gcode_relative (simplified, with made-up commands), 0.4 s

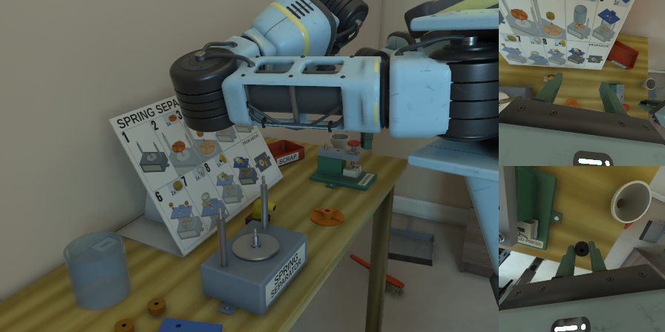R 478 -204 62, 0 0 -100, 73 -68 0, 26. L 466 108 247, 54 5 -84, 10 -99 1, 70. Base. Camera -155 798 493, 68 -62 -39, -69 -72 -4

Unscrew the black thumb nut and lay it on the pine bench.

T1 G91 G1 X0.3 Y0.2 Z-34.4 A0.3 B0.2 C-7.9 S20.7
T2 G91 G1 X-0.6 Y-11.4 Z-0.4 A0.2 B0.5 C0.3 S70.0
